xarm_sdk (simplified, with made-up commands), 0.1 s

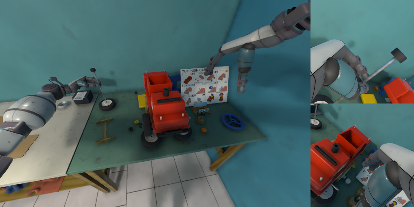R 527 -317 1224, -1 0 -100, 97 26 -1, 119, tips 21 -14 152, 30 130 154, 6 130 155. L 927 301 1022, -8 -98 -20, -100 8 -2, 2, tips 22 -47 153, 34 -68 154, 9 -69 154. Base. Head -9 41. Camera 215 -13 1411, 74 -11 -66, -15 -99 0
right.set_servo_cartesian([526.5, -316.8, 1224.1, -179.7, 0.0, 105.1])
right.set_gripper_position(850)
right.move_thumb(21.3, -13.6, 151.9)
right.move_index(29.9, 129.6, 153.6)
right.move_middle(5.7, 130.3, 154.5)
left.set_servo_cartesian([926.7, 301.2, 1021.7, -175.0, -78.7, -99.5])
left.set_gripper_position(12)
left.move_thumb(21.9, -46.6, 152.6)
left.move_index(33.8, -68.4, 154.2)
left.move_middle(9.4, -68.9, 154.1)
base.move(0.0, 0.0, 0.0)
head.move(-8.5, 41.4)

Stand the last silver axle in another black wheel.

right.set_servo_cartesian([526.6, -316.8, 1223.9, -179.7, 0.0, 105.1])
left.set_servo_cartesian([926.7, 301.2, 1009.7, -175.3, -78.7, -99.2])
left.set_gripper_position(0)
left.move_thumb(24.8, -71.6, 142.5)
left.move_index(31.4, -55.7, 149.2)
left.move_middle(7.9, -56.3, 147.7)
base.move(0.0, -0.1, 0.0)
head.move(-8.7, 41.3)
